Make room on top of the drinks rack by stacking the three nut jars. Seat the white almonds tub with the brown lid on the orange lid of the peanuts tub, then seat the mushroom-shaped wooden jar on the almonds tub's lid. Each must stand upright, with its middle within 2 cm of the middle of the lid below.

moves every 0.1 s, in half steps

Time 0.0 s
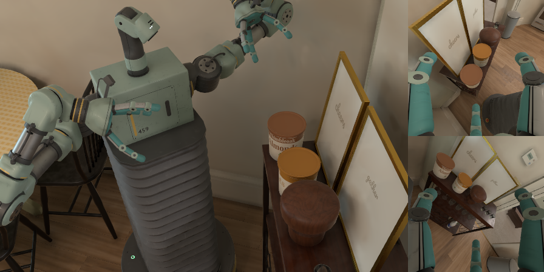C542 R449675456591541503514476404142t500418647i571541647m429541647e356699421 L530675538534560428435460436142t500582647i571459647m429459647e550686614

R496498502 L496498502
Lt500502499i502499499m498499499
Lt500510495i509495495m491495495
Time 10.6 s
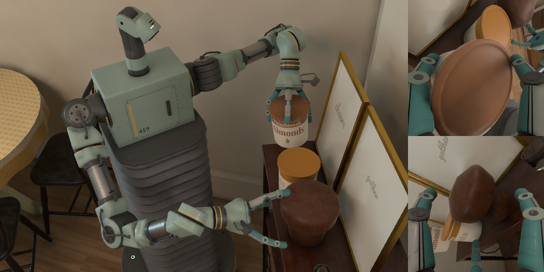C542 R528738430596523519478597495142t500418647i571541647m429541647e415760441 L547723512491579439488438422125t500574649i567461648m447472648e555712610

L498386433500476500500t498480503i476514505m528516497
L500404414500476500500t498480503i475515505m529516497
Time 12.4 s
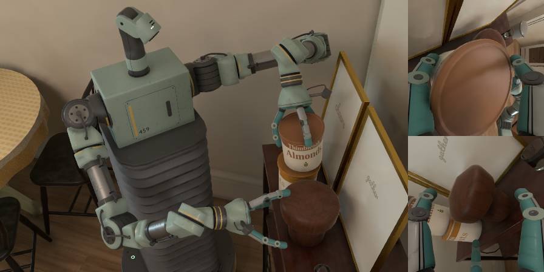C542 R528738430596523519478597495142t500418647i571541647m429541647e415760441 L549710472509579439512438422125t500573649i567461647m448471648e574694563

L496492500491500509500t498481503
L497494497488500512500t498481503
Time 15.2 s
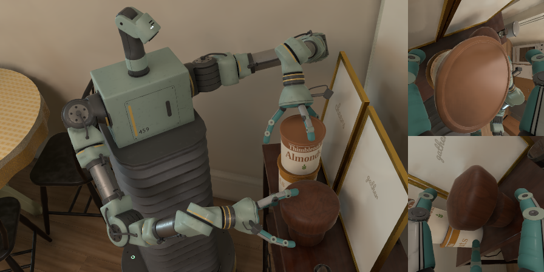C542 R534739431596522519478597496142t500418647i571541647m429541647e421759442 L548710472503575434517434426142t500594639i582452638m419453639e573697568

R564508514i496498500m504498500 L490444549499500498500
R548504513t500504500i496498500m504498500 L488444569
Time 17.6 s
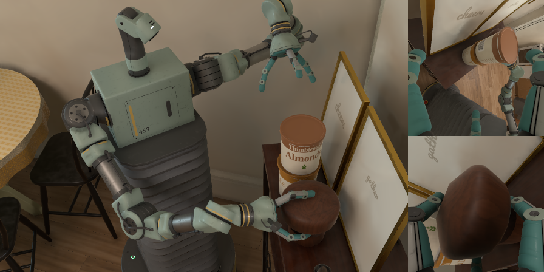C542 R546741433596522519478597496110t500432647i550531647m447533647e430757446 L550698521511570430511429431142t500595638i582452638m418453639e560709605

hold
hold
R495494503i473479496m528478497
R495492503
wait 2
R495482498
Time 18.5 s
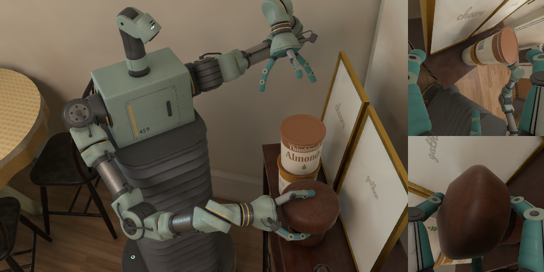C542 R545739433596523519478597496110t500432647i550531647m447533647e429756445 L550698521511570430511429431142t500595638i582452638m418453639e560709605

R487412482499498498500
R490386483499496498500
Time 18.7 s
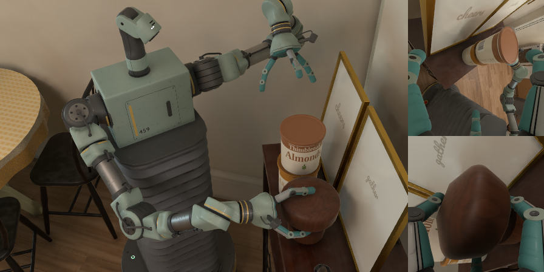C542 R545734431596523519478597496110t500432647i550531647m447533647e430753443 L550698521511570430511429431142t500595638i582452638m418453639e560709605

R491372486
R495360494501496497500e528410470
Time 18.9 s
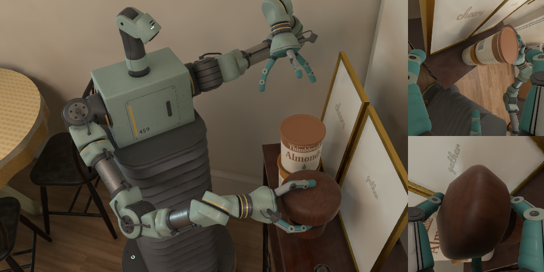C542 R545727430595523520478597496110t500432647i550531647m447533647e431746439 L550698521511570430511429431142t500595638i582452638m418453639e560709605

R497354499499496498500e532402474
R499350503501494497500t500527500i474477496m527476497e534394478
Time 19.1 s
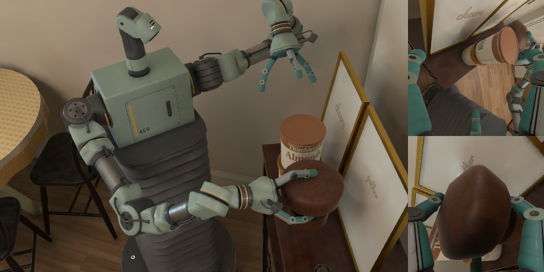C542 R544713429595522521478597495110t500432647i550531647m447533647e433739437 L550698521511570430511429431142t500595638i582452638m418453639e560709605

R499350503e533388480
R499350503499496498500e531384486
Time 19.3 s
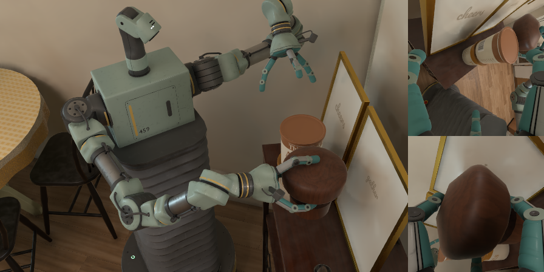C542 R545705430595522522478597495110t500432647i550531647m447533647e435730435 L550698521511570430511429431142t500595638i582452638m418453639e559709605

R498354505499496498500e532382492
R497362517499496498500
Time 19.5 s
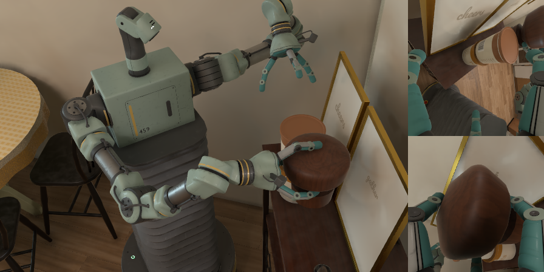C542 R545691430595522524478597495110t500432647i550531647m447533647e437721434 L550698521511570430511429431142t500595638i582452638m418453639e560709605

R497374537499496498500
R498392567499496498500
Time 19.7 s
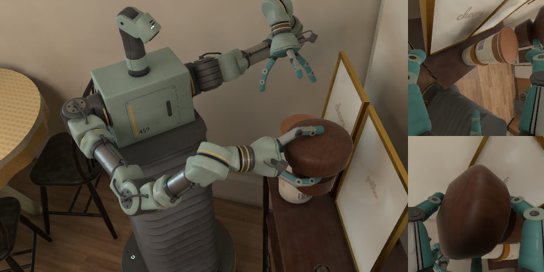C542 R545680431594522525478597494110t500432647i550531647m447533647e439713434 L550698521511570430511429431142t500595638i582452638m418453639e559709605

R498412596499496498500t500528500i475477496m526476497
R497436618502496499500
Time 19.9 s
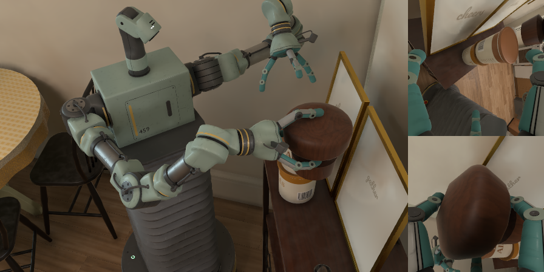C542 R546673438594522526479597494110t500432647i551531647m447533647e440708435 L550698521511570430511429431142t500595638i582452638m418453639e559709605

R496456630502496499500e529496524
R494478630502496499500e528506522
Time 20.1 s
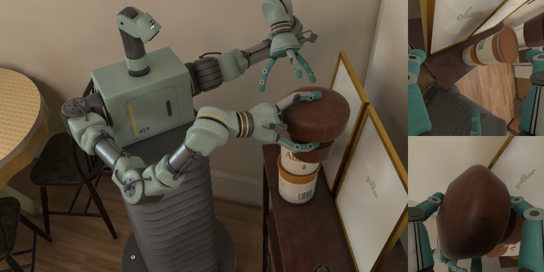C542 R546669448594522527478597494110t500432647i551531647m447533647e442707436 L550698521511570430511429431142t500595638i582452638m418453639e559709605

R496492625499496498500e522508519
R495506608499494498500e514506511
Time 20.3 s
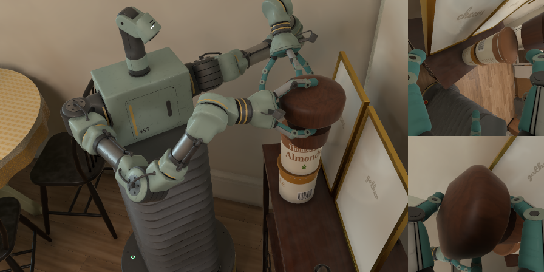C542 R546669458593522528478597494110t500432647i551531647m447532647e444708438 L550698521511570430511429431142t500595638i582452638m418453639e560709605

R495510590e504504505
R494512564t500527500m525476497e500500500
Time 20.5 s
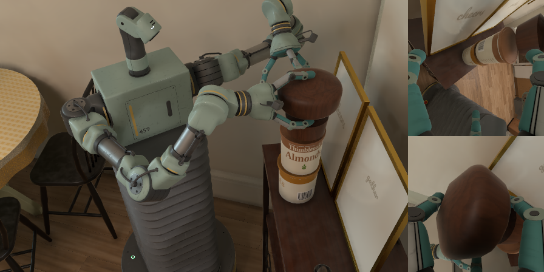C542 R546669464593522529479597493110t500432647i551531647m447532647e444708438 L550698521511570430511429431142t500595638i582452638m418453639e560709604

R494510545
R494504525
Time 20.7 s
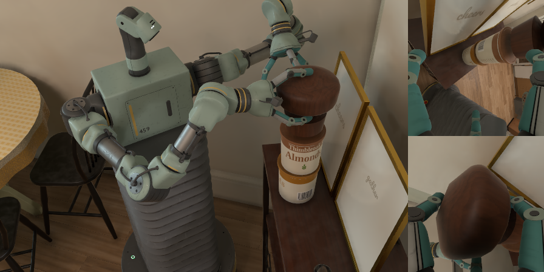C542 R546671470593522529479597493110t500432647i550531647m447532647e444708438 L550698521511570430511429431142t500595638i582452638m418453639e560709605

R495500513
hold
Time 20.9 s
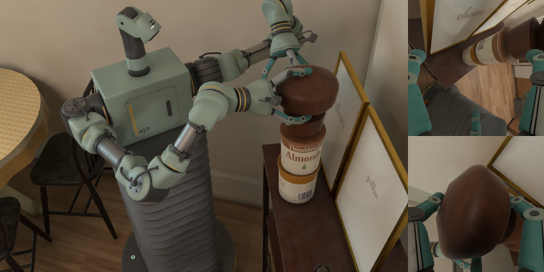C542 R546671472593522529479598493110t500432647i550531647m447532647e444708438 L550698521511570430511429431142t500595638i582452638m418453639e560709605

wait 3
Ri476476496m524476497
hold
R494496501
hold
hold
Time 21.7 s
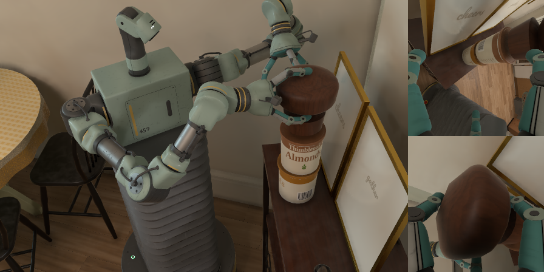C542 R546672472593522530479597493110t500432647i551531647m447532647e444708438 L550698521511570430511429431142t500595638i582452638m418453639e560709605

hold
R496500502
R496504502
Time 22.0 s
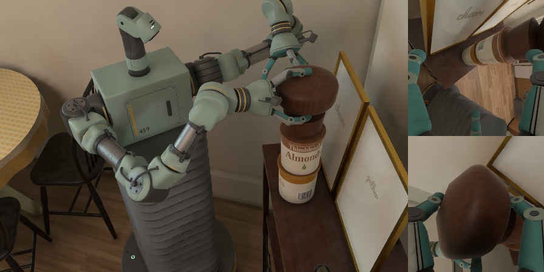C542 R546672472593522530479597493110t500432647i551531647m447532647e444708438 L550698521511570430511429431142t500595638i582452638m418453639e560709605

R498510501i477476496m523476497
R498512501
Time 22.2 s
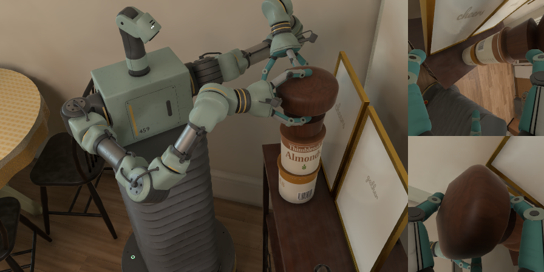C542 R546673472593522530479597493110t500432647i551531647m447532647e444709438 L550698521511570430511429431142t500595638i582452638m418453639e560709605

R498512501
R496510502500500500500t500521501i482482498m517482499
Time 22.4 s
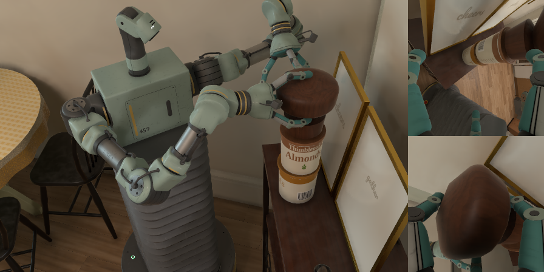C542 R546674472593522530479597493110t500431647i551530647m447532647e444710438 L550698521511570430511429431142t500595638i582452638m418453639e560709605

R496506502t500507501i494494500m506494500
Rt500499500i501500500m499500500
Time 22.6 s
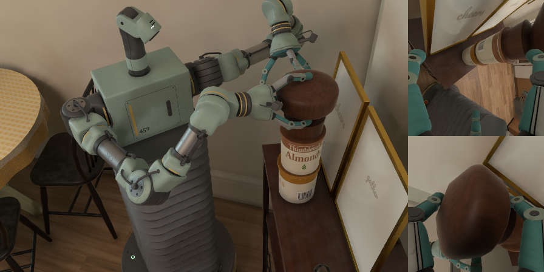C542 R546675472593523530479597493111t500431647i551531647m446532647e444711438 L550698521511570430511429431142t500595638i582452638m418453639e560709605

Rt500498500i502501500m498501500
Rt500497500i503501500m497501500
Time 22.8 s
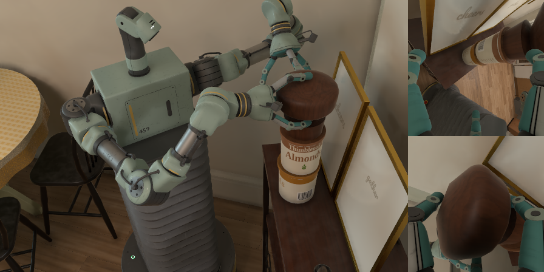C542 R546675471593522530479597493115t500430647i552533647m445534647e444711438 L550697521511570430511429431142t500595638i582452638m418453639e560709605

Rt500496499i503501500m497501500
Rt500496500i510504500m493503500
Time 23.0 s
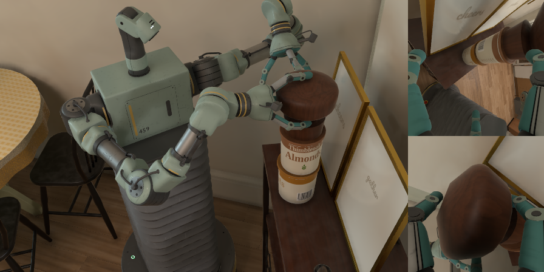C542 R546675472593522530479597493119t500427646i554534647m444534647e444711438 L549697521511570430511429431142t500595638i582452638m418453639e560709605

Rt500499500i511504500m494502500
Ri507502500
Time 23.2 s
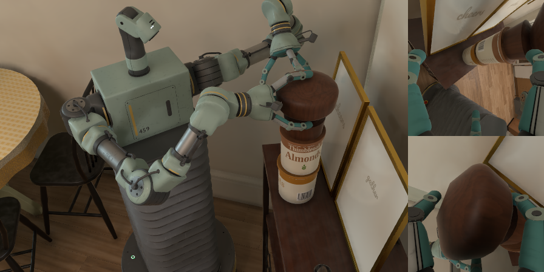C542 R546675472593522530479597493128t500425646i561536647m439536647e444711438 L550698521511570430511429431142t500595638i582452638m418453639e560709605

Rt500502500i501500500
hold
Rt500501500
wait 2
R489496501t500492500i507504500m492504500
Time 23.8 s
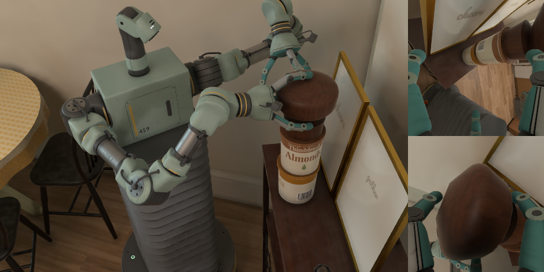C542 R546676472593522530479597493128t500427646i563536647m438536647e444711438 L550698521511570430511429431142t500595638i582452638m418453639e560709605

R481496498t500491500i508505500m491505500
R464494493i507504500
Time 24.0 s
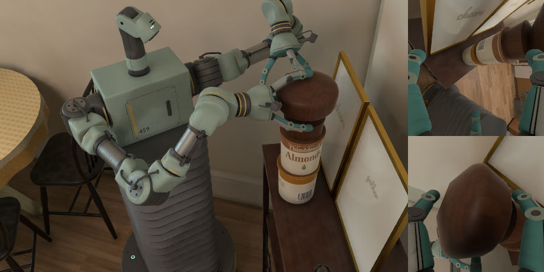C542 R545675471593522530479597493142t500421646i568540647m431539647e443711437 L550698521511570430511429431142t500595638i582452638m418453639e560709605

R447492485t500497500
R423488476
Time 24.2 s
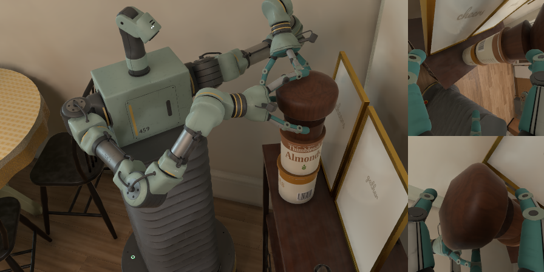C542 R542675471593522530479597493142t500418646i571541647m429541647e441712435 L550698521511570430511429431142t500595638i582452638m418453639e560709605

R403484468499500503500
R389486450496500511500
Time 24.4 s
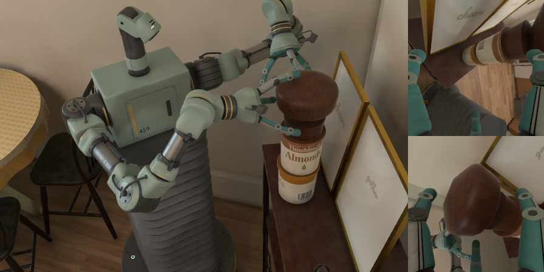C542 R536674468593522529479597493142t500418646i571541647m429541647e436712432 L550698521511570430511429431142t500595638i582452638m418453639e560709605

R382490436493498519500
R386498420491498528500
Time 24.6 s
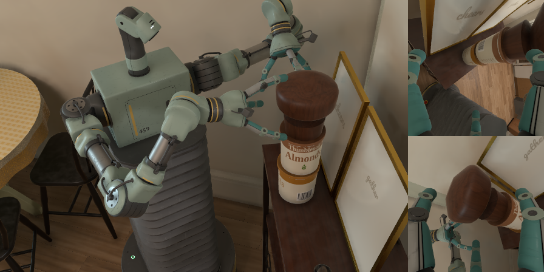C542 R529674465592525529476597492142t500418646i571541647m429541647e429710427 L550698521511570430511429431142t500595638i582452638m418453639e560709605

R397504415489498534500
R419504425489498534500
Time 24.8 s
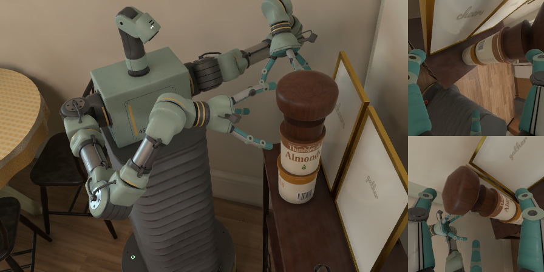C542 R520674458590533529469594490142t500418646i571541647m429541647e421705424 L549697521511570430511429431142t500595638i582452638m418453639e559709605

R441502444490500527500
R463500468494500516500
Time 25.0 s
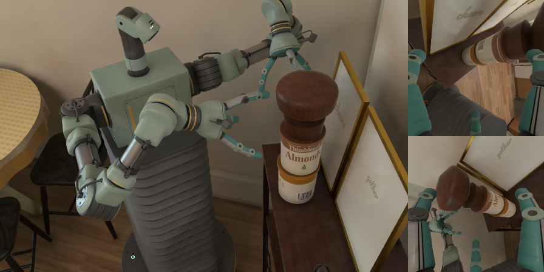C542 R512675451586544528459590486142t500418646i571541647m429541647e416701422 L549697521511570430511429431142t500595638i582452638m418453639e559709605

R480498485497500508500
hold
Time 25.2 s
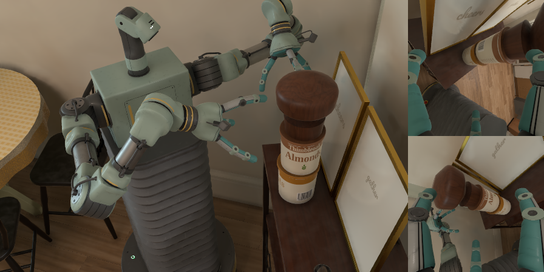C542 R511675449584546527456589485142t500418646i571541647m429541647e414699421 L550698521511570430511429431142t500595638i582452638m418453639e559709605

hold
hold
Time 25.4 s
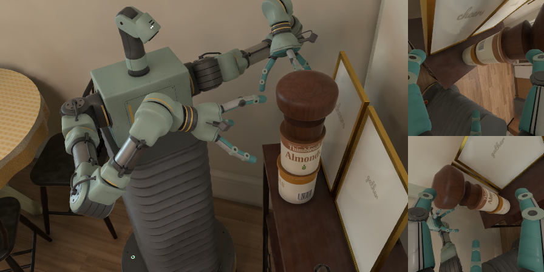C542 R510675449584547527455588485142t500418646i571541647m429541647e414698421 L550698521511570430511429431142t500595638i582452638m418453639e559709605

hold
hold
R498498501
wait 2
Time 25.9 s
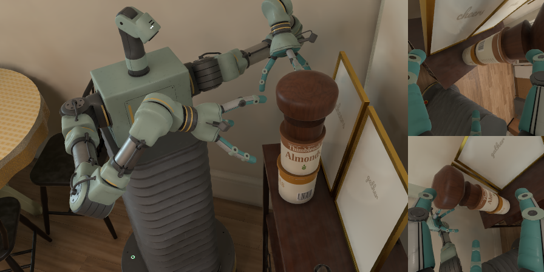C542 R510675449584547527455588485142t500418646i571541647m429541647e414698421 L550698521511570430511429431142t500595638i582452638m418453639e559709605

hold
hold
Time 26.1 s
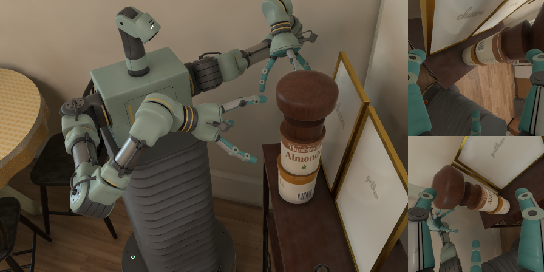C542 R511675448584547527455588485142t500418646i571541647m429541647e414698421 L550698521511570430511429431142t500595638i582452638m418453639e559709605

hold
R496498502
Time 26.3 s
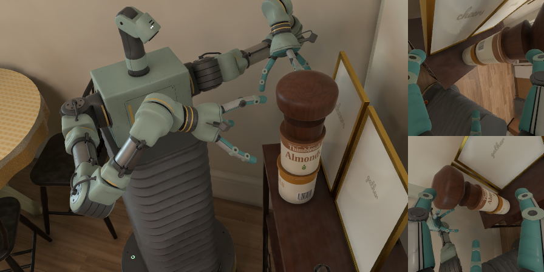C542 R511675448584547527455588485142t500418646i571541647m429541647e414698421 L550698521511570430511429431142t500595638i582452638m418453639e559709605

hold
hold
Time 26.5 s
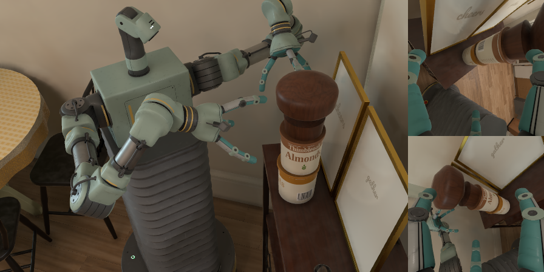C542 R511676448584547527455588485142t500418646i571541647m429541647e414699421 L550698521511570430511429431142t500595638i582452638m418453639e559709605

hold
hold
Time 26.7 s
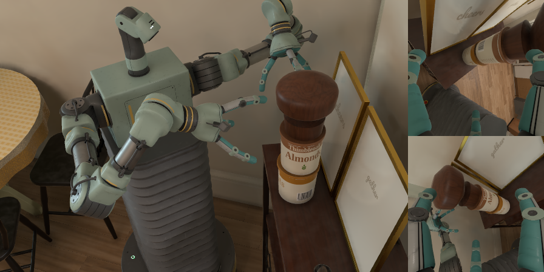C542 R511676448584547527455588485142t500418646i571541647m429541647e414699421 L550698521511570430511429431142t500595638i582452638m418453639e559709605

done
